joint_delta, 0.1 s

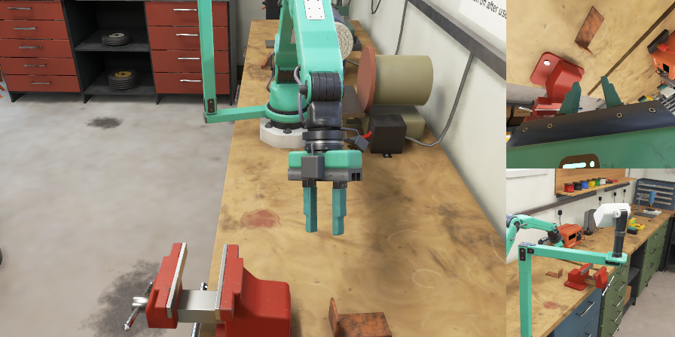R joints 13 37 75 37 41, 650 -152 190, 51 -12 -85, 71 61 34, 38. Camera 1157 -397 647, -82 20 -53, 24 97 0

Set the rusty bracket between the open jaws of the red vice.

R490621331651329494
